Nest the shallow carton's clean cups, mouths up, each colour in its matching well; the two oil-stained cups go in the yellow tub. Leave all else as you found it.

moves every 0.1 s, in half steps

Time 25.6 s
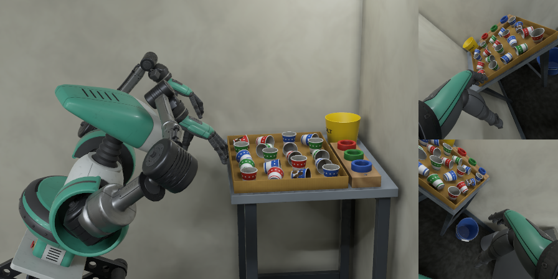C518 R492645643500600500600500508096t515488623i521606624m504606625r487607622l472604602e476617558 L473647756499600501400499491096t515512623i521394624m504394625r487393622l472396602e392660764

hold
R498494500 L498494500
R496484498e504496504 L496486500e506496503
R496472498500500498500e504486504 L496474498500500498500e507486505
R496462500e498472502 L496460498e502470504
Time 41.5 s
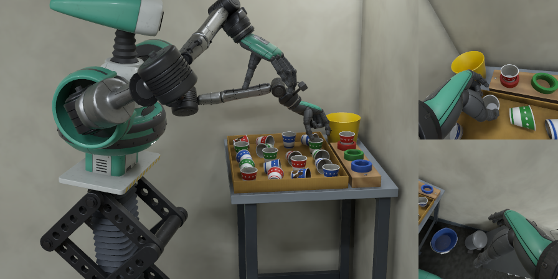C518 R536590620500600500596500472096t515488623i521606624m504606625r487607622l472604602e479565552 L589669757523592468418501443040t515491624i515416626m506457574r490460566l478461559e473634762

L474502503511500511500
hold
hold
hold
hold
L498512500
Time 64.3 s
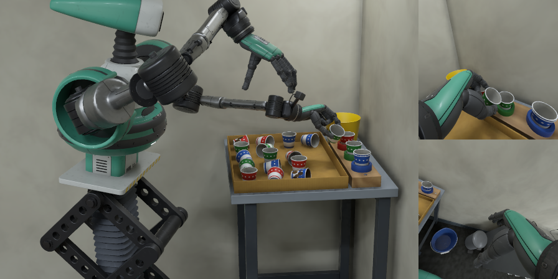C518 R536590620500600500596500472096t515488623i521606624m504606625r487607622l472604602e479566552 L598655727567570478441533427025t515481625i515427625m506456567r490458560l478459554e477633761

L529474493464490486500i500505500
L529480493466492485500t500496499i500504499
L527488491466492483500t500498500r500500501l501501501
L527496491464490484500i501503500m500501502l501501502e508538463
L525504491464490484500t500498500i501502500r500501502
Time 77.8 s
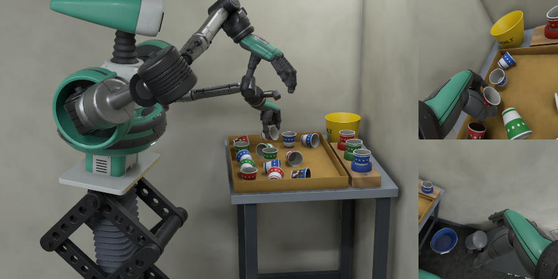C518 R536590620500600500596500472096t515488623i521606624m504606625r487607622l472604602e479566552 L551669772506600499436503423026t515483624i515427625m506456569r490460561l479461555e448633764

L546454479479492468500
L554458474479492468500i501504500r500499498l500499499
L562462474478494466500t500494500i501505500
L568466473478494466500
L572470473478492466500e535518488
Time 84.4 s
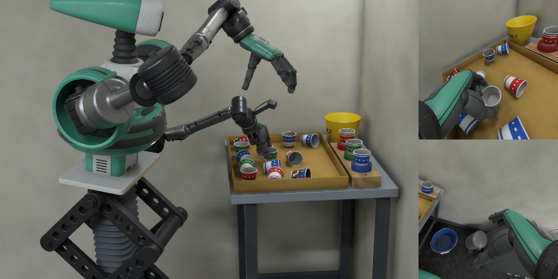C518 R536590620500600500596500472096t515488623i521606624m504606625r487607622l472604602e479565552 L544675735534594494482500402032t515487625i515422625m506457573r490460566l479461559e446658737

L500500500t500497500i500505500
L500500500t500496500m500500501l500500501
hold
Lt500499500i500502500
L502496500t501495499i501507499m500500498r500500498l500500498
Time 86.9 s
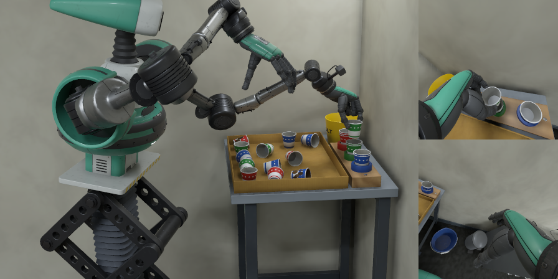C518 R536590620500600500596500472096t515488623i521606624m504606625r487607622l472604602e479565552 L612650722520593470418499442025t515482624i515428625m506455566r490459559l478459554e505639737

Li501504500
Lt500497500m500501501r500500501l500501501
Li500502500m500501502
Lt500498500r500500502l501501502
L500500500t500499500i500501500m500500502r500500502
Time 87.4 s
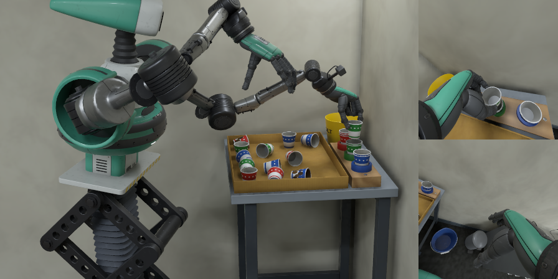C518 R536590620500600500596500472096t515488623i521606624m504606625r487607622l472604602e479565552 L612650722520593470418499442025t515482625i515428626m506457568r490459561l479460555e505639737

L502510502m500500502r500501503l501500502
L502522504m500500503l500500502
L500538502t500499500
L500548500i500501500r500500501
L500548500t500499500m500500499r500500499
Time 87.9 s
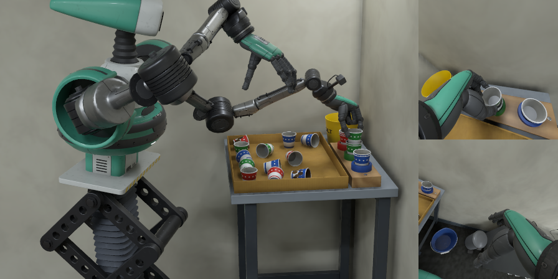C518 R536590620500600500596500472096t515488623i521606624m504606625r487607622l472604602e479565552 L612658723520593470418499442026t515483625i515427626m506457571r490460563l478460557e503641736

L500540500t500501500i500499500l500500499
L500522500i500499500r500500499
Lt500502500i500498500
Lt500503500i500498500
Lt500506500i500493500r500500501l501500500
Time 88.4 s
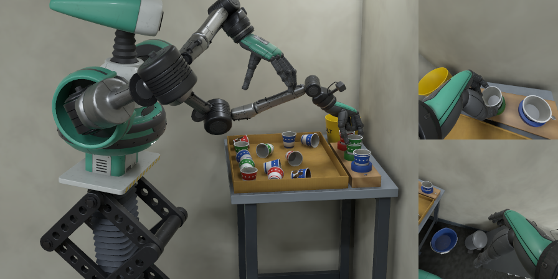C518 R536590620500600500596500472096t515488623i521606624m504606625r487607622l472604602e479565552 L612663723520593470418499442030t515486625i515424626m506457570r490460562l478460556e502642736

Lt500511499i500489499m500500502r500500502l501500501
Lt500507500m500500503l500500502
Lt500502500i500496500m500500503r500500502
L496498502t500498500r500500502
L481500514500502500500m500500501l500500501
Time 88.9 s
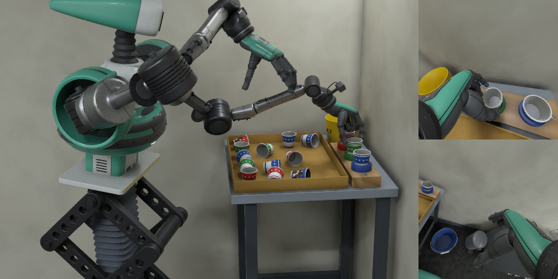C518 R536590620500600500596500472096t515488623i521606624m504606625r487607622l472604602e479565552 L612663723520593470418499443041t515492624i515415626m506457573r490460565l478460558e501643736

L462502526500504500500
L441506528500508500500
L424506522498510502500l501501501e432512547
L409508513498516504500
L398510506498520504500
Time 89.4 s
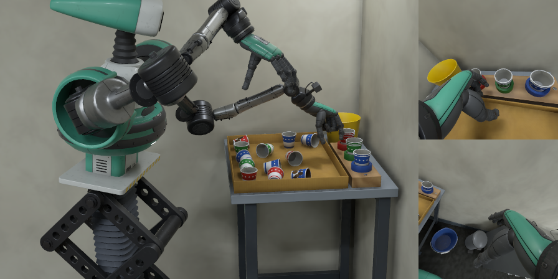C518 R536590620500600500596500472096t515488623i521606624m504606625r487607622l472604602e479566552 L593664729516593468413498451040t515491624i515415626m506457574r490460566l479461560e487646746

L391510497498526504500
L389510491499528506500
L388510487497530506500
L390512483497530506500
L389512481497530508500
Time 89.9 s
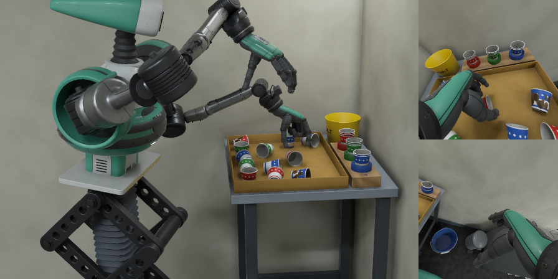C518 R536590620500600500596500472096t515488623i521606624m504606625r487607622l472604602e479566552 L563667726504593464404494474040t515491624i515415626m506457574r490460566l479461560e462649751

L389514479499532508500
L391514477499532506500
L393512475497528506500
L401512476497526506500
L411512477499524506500
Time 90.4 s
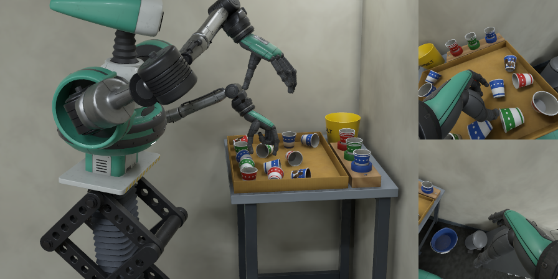C518 R536590620500600500596500472096t515488623i521606624m504606625r487607622l472604602e479566552 L535670720490592463401488498040t515491624i515415626m506457574r490460566l479461560e439648748

L426512482498518504500
L444510486498514504500
L469506491
hold
hold
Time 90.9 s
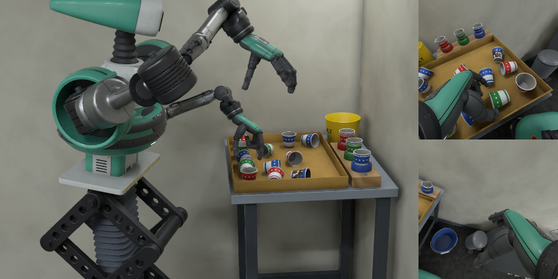C518 R536590620500600500596500472096t515488623i521606624m504606625r487607622l472604602e479566552 L525671718485592464401486506040t515491624i515415626m506457574r490460566l479461560e428646745

hold
L500500500
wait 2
L500512500
L498524500
L496532500
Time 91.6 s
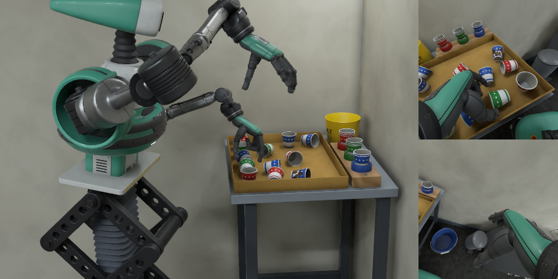C518 R536590620500600500596500472096t515488623i521606624m504606625r487607622l472604602e479566552 L525674718485592464401486507040t515491624i515415626m506457574r490460566l479461560e428647744

L496534498t500498500i500501500
L498528498t500492500i500507500
L498520500t500489500i500510500
Lt500498500i500501500
L498502500t500494499i500505499m500500498r500500498l500500498
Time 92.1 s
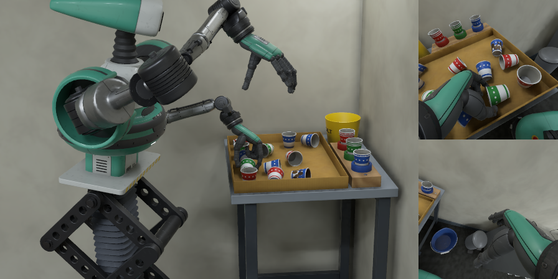C518 R536590620500600500596500472096t515488623i521606624m504606625r487607622l472604602e479566552 L525680718485592464401486507030t515484624i515422626m506457574r490460566l479461560e426647742

Lm500500497r500500497
Li500506499m500500497l501500497
Lt501495500m500500497r500500497
Li501505500m500500497r500500497l501500497
L502496500t501494500m500500497
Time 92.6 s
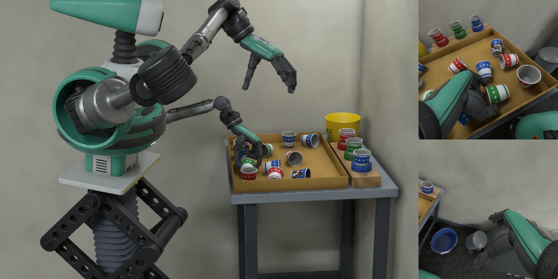C518 R536590620500600500596500472096t515488623i521606624m504606625r487607622l472604602e479566552 L524680718485592464401486506027t515482624i515423625m506457569r490460562l479461556e425647742

L506484503508502497500i500506500m500500497r500499498l500499498
L515468509516502496500
L525456509524504496500
L537452510530504495500t500494499m500499500r499499499l500499499
L553450507536504494500
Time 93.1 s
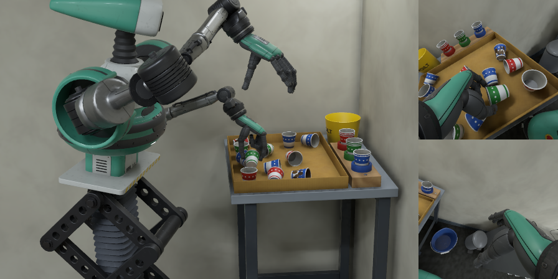C518 R536590620500600500596500472096t515488623i521606624m504606625r487607622l472604602e479566552 L530672720487597479401488507025t515481624i515424626m506456566r490459560l479460554e433646748

L565450503537504492500
L576450500539506492500
L584454499539506492500
L592458499539506492500
L596462496537504492500t499494499i501507499
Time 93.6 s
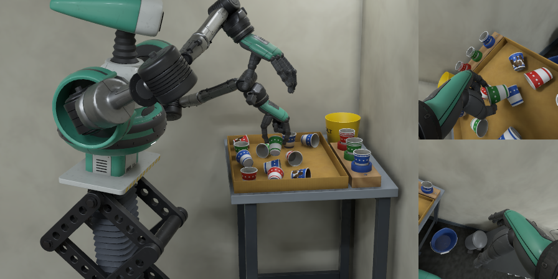C518 R536590620500600500596500472096t515488623i521606624m504606625r487607622l472604602e479566552 L551660722494599515401492509025t515480624i515425626m506456567r490459559l479459554e463636762

L592468497535504492500
L584474497531504493500
L580478500529504493500e582480479
L588478497529504493500e579524452
L595482490531506493500e580536437
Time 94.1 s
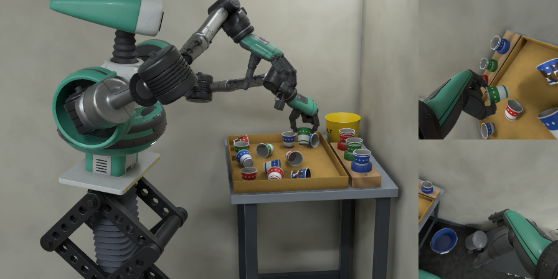C518 R536590620500600500596500472096t515488623i521606624m504606625r487607622l472604602e479565552 L574653723500590544401495510024t514479624i515426625m506456567r490459559l479459554e489625761

L599484488535508492500
L599486486537508492500
L595488486539508490500
L587492487539508490500t501495500i500505500
L577498488537508492500t501496500i500504500
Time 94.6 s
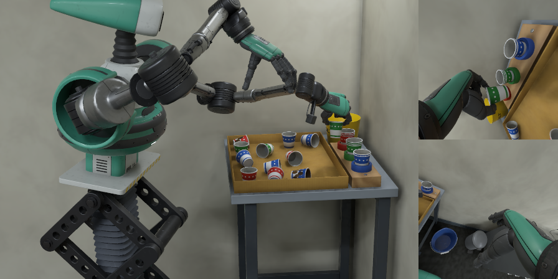C518 R536590620500600500596500472096t515488623i521606624m504606625r487607622l472604602e479565552 L600648722509570571401498514023t514479624i515426625m506456567r490459559l479459554e508629743

L569502487533508493500l500500501
L555504488527508493500t501497499i501503499m500501501r500500501
L539506490520506496500t501498500i501502500m500501502r500500502l500501502
L521506490512504499500m500501503
Lt500498500i500501500m500500503r500501502l501501502
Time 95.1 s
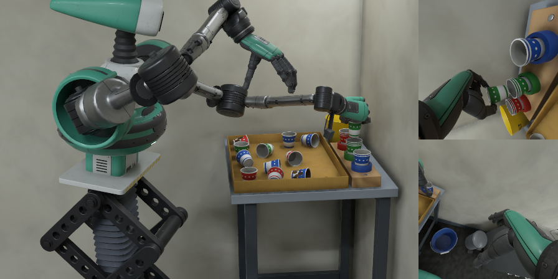C518 R536590620500600500596500472096t515488623i521606624m504606625r487607622l472604602e479565552 L613648721514552585401499517024t515480624i515425626m506457569r490459561l478460555e514629733

Lt500498500r500501502
Lt500499500
Lm500500501r500500501l500500501
Lm500500502r500500501l500500501
Ll500500501
Li500501500r500500501
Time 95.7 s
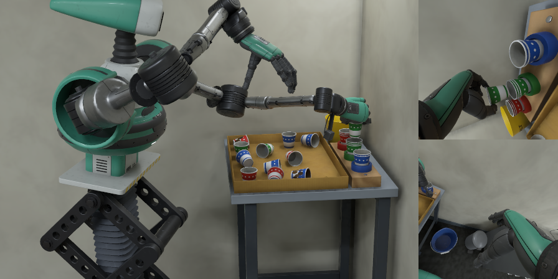C518 R536590620500600500596500472096t515488623i521606624m504606625r487607622l472604602e479565552 L613648720515551585402499518025t515481625i515425626m506457572r490460564l478461558e514629733

L498502500r500500501
L498512502i500502500
L498522502
L498536500
L500546500t500499500i500501500
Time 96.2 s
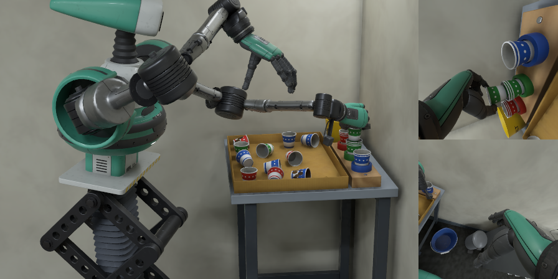C518 R536590620500600500596500472096t515488623i521606624m504606625r487607622l472604602e479565552 L612654721515551585402499518025t515481625i515424626m506456572r490460564l478461558e513630733

L500546500
L500536500t500501500i500499500
L500520498t500501500i500498500
Lt500502500i500498500
Lt500503500i500497500
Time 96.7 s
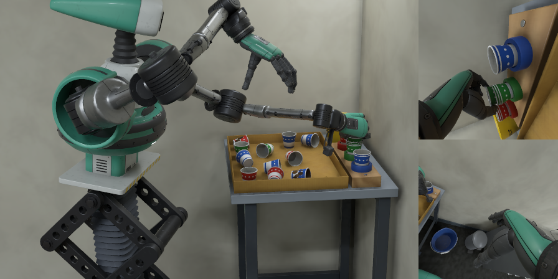C518 R536590620500600500596500472096t515488623i521606624m504606625r487607622l472604602e479565552 L613661720515551585402499518028t515482625i515422626m506456572r490460564l478461558e512633732

Lt500506500i500495500
Lt500509500i500493500m500500501r500500501l500500501
Lt500507500
Lm500500501r500500501
L498494502498498498500m500500501r500500501l501500501
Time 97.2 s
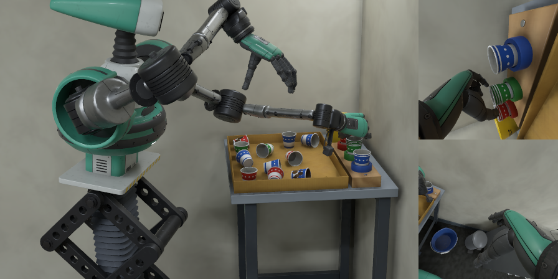C518 R536590620500600500596500472096t515488623i521606624m504606625r487607622l472604602e479565552 L613661720515551584402499518040t514491625i515415626m506457573r490460565l478461559e512633732

L490484505494496499500
L479476506490492499500
L463474510484488500500
L447480514482484500500
L433490517480480498500e474498539
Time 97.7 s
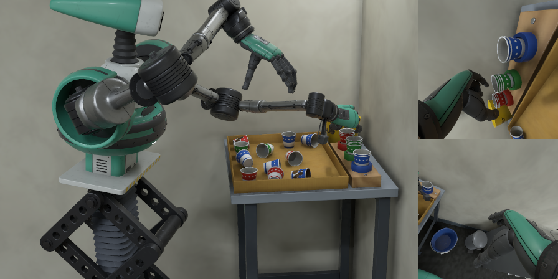C518 R536590620500600500596500472096t515488623i521606624m504606625r487607622l472604602e479565552 L603656723507562578400502508041t515492625i515415626m506457574r490460566l479461559e510632737

L425500518478478498500
L419512518476478498500
L415524519476478500500
L413534519478478500500
L415538519478480500500
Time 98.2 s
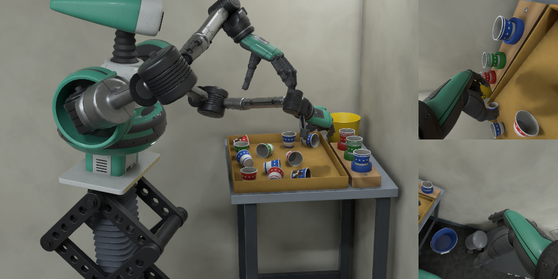C518 R536590620500600500596500472096t515488623i521606624m504606625r487607622l472604602e479565552 L581662727495577564401503489041t515492625i515415626m506457574r490460566l479461559e498633749

L421540518480482500500
L431538517482482500500e454490539
L443534512484486500500
L459526508488490501500
L478514504
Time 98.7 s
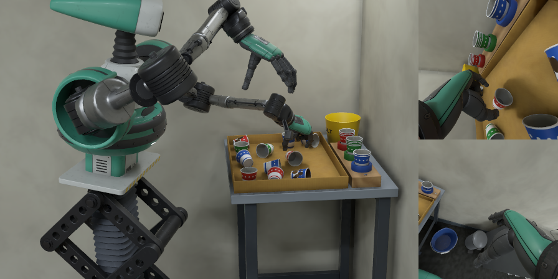C518 R536590620500600500596500472096t515488623i521606624m504606625r487607622l472604602e479566552 L566671730488585551403501477041t515492625i515415626m506457574r490460566l479461559e487631759

L492504503
L500500500500498500500
hold
hold
L500512502
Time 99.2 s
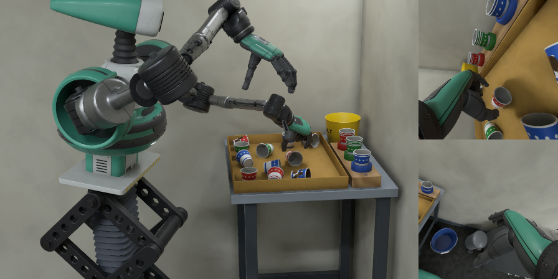C518 R536590620500600500596500472096t515488623i521606624m504606625r487607622l472604602e479566552 L566671730488585551403501476041t515492625i515415626m506457574r490460566l479461559e486631759

L500524502
L500534500
L500534500t500499500
L498530498t500493500i500506500
L498520500t500490500i500510500
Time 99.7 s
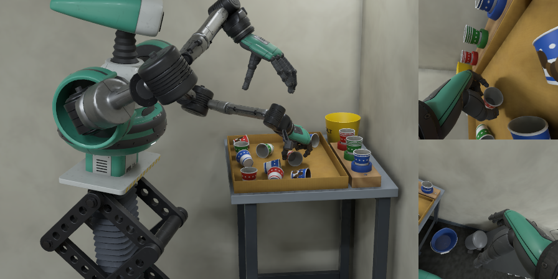C518 R536590620500600500596500472096t515488623i521606624m504606625r487607622l472604602e479566552 L566679731487585551403500476036t515488625i515418626m506457574r490460566l479461559e485634758

Lt500490500
L500502500t500497499i500502499
Lt501495499i501505499m500500497r500500497l500500498
hold
Lt501495500i501506500m500500497r500500497l500500497
Lt500495500m500500497r500500497
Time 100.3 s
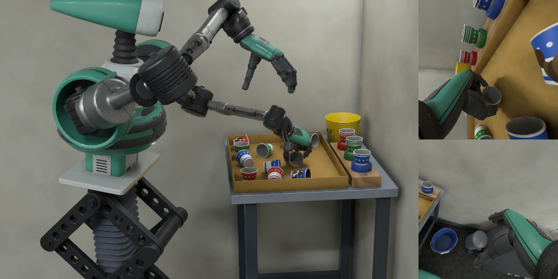C518 R536590620500600500596500472096t515488623i521606624m504606625r487607622l472604602e479566552 L566680731488585551403500476027t515482624i516424625m506456571r490460563l479461557e485634757

L502498500t500494499i500506499m500500497r500500497l501499498
L506490503491498495500t500493499m500500497l500499498
L513482509481496492500i500506499m500500497r500499498l500499498
L517472512475494489500
L524468516470494485500
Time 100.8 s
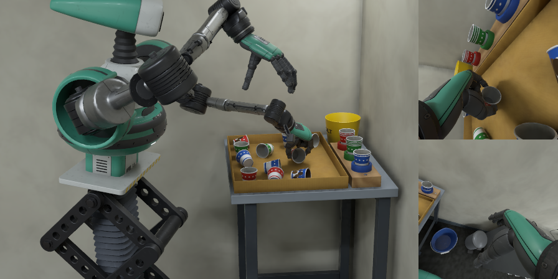C518 R536590620500600500596500472096t515488623i521606624m504606625r487607622l472604602e479566552 L568677732491591541404502473025t515481624i515425625m506456566r490459560l478459554e483632760

L528460517466494483500
L532456519464492484500
L536454520464492484500
L540454522464492484500e488498505
L543452524464492484500
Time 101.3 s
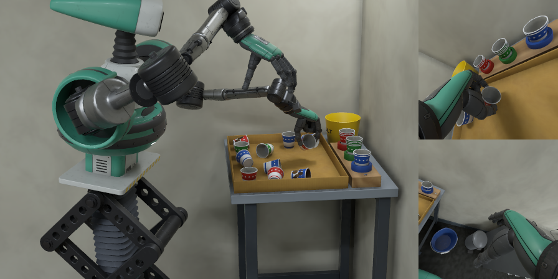C518 R536590620500600500596500472096t515488623i521606624m504606625r487607622l472604602e479566552 L578666735503599510406506465024t515480624i515426625m506456566r490459559l478459554e479629763

L545452524464492484500
L545454524464492484500
L547456525464492484500
L547458525464492482500
L549462523466492481500
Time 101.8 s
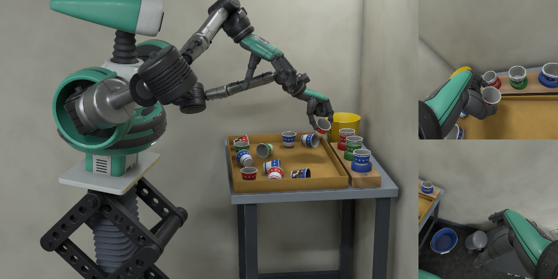C518 R536590620500600500596500472096t515488623i521606624m504606625r487607622l472604602e479566552 L591654741518596477410506456024t515480624i515426625m506456566r490459559l478459554e480632760

L547468523466492483500
L547472523464492484500
L546482521464492484500
L544490520464492484500
L540500518466492483500
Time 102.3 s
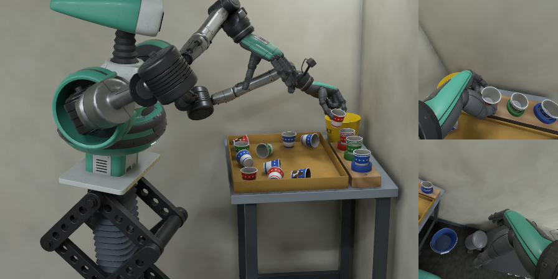C518 R536590620500600500596500472096t515488623i521606624m504606625r487607622l472604602e479566552 L604648745533580450415503448023t515480624i515426625m506456566r490459559l478459554e486636755

L536504516468490483500
L529508513470492485500
L523510510477494488500
L513506507487496493500
hold
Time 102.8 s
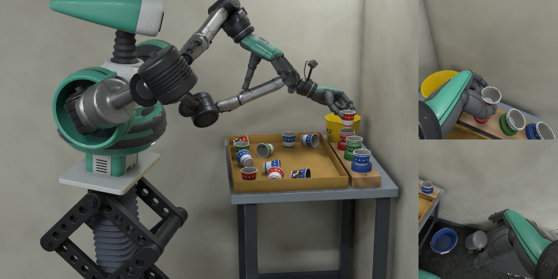C518 R536590620500600500596500472096t515488623i521606624m504606625r487607622l472604602e479566552 L612649748544563436418500443023t515479624i515426625m506456566r490459559l478459554e489640750

L500498500
hold
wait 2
L498510498
L496524498
L496540498
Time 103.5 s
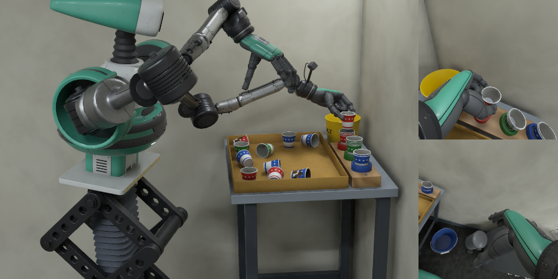C518 R536590620500600500596500472096t515488623i521606624m504606625r487607622l472604602e479566552 L611651748544563436418500443023t515479624i515426625m506456566r490459559l478459554e489641749

L498548500t499496500
L500548500t500499500i500501500
L500540500t500501500i500499500
L500522500t501501500i500498500
L500508500t500502500i500498500
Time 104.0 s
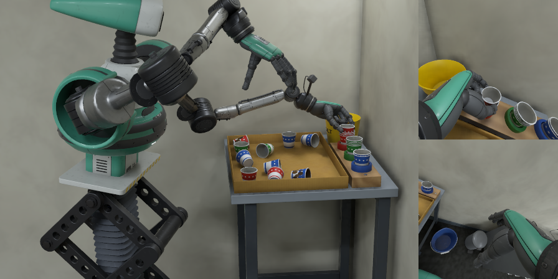C518 R536590620500600500596500472096t515488623i521606624m504606625r487607622l472604602e479566552 L611662748544563436418500443025t516481624i515425625m506456566r490459559l478459554e488644747

Lt499503500i500498500
Lt499506500i500494500m500500501r500500501l500500501
Lt499511500i500490500m500500504r500501503l500501502
Lt499511500i500493500m500500506r500501505l500501504
Lt499509499m500500506
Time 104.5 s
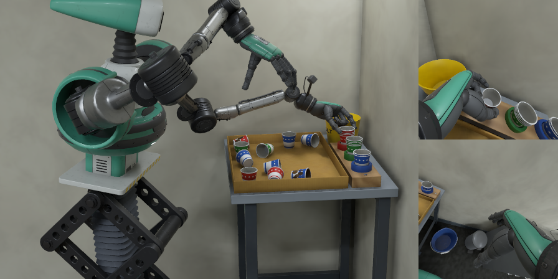C518 R536590620500600500596500472096t515488623i521606624m504606625r487607622l472604602e479566552 L611662748544563436418500443040t515491624i515415625m506457570r490460562l478460556e488644747

L491500507502500502500t500502500l501501503
L478502516507500505500t500498500m500500502r500500502l501500502
L463504528511500507500
L449508535515500510500l500500501
L438510543517500512500
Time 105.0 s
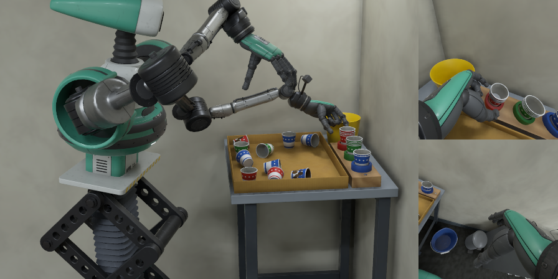C518 R536590620500600500596500472096t515488623i521606624m504606625r487607622l472604602e479566552 L604663753541570441418500442041t515492624i515415625m506457574r490460566l479461559e482644751

L430510545520502514500e445486534
L424512546522502516500
L422512546522500518500
L421514548522500516500
L422512546522500516500
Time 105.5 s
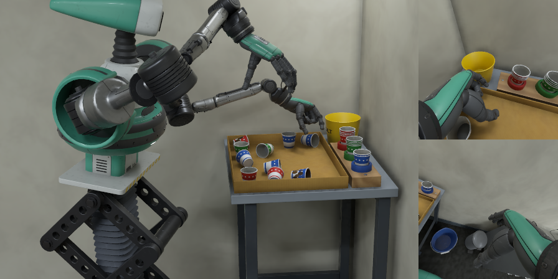C518 R536590620500600500596500472096t515488623i521606624m504606625r487607622l472604602e479566552 L584667766531584456418500442041t515492624i515415625m506457574r490460566l479461560e467641758

L428510544522502516500
L434508539520502514500
L443508534515500512500
L455506527511500511500
L472504517509500507500
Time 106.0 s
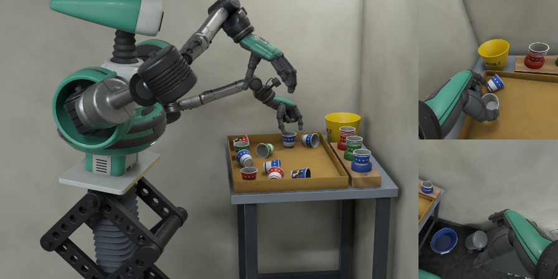C518 R536590620500600500596500472096t515488623i521606624m504606625r487607622l472604602e479566552 L567669777520593470418500443041t515492624i515415625m506457574r490460566l479461560e456640760

hold
hold
L500500500
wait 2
L498502500
L498512498
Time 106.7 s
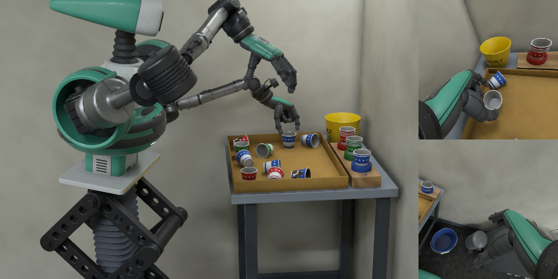C518 R536590620500600500596500472096t515488623i521606624m504606625r487607622l472604602e479565552 L565670778519594472418500443041t515492624i515415625m506457574r490460566l479461560e455640760

L498522498t500498500i500503500
L498526498t500492500i500509500
L498522500t500498500i500504500
L498512500t500495500i500505500m500500499r500500499l500500499
L500504500t500499500i500502500m500500501r499500500l501500500
